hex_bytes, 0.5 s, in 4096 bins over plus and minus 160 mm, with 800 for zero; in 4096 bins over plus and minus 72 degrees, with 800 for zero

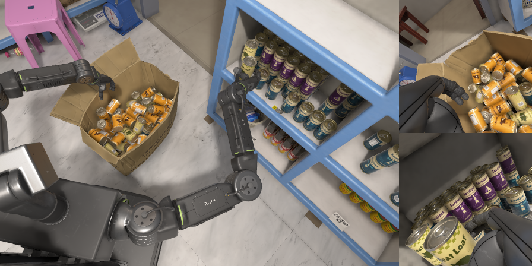R 239 723 650, -7 31 95, 99 15 2, 47, tips 11 11 105, 19 70 105, 5 71 105, -8 35 47, -18 35 43. L -356 924 659, -11 97 -20, -39 -23 -89, 62, tips 13 -2 104, 20 -76 105, 6 -76 106, -8 -33 55, -18 -33 50. Base. Camera 1364, 6 89 45, 100 -7 0

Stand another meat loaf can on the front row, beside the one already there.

8488F28F67FC8017EE9918128017FF8008008008008008008008008008008008008008008008008008003CA800800800800800800800800800800800800800800800800800800
